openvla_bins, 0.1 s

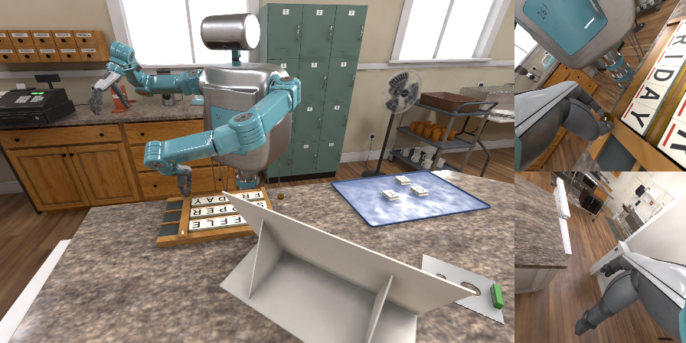R -577 -251 942, 0 88 48, -57 39 -72, 96, tips 15 -12 123, 21 106 124, 4 106 125. L -265 74 885, 1 88 48, -17 48 -86, 8, tips 19 -31 124, 15 -63 125, 7 -45 63. Base. Camera 542, -1 -88 -48

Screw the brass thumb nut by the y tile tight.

128 128 128 128 128 128 255 128 128 128 128 128 128 128 128 128 128 128 128 128 128 128 15 130 135 130 127 120 130 128 128 128 128 128 128
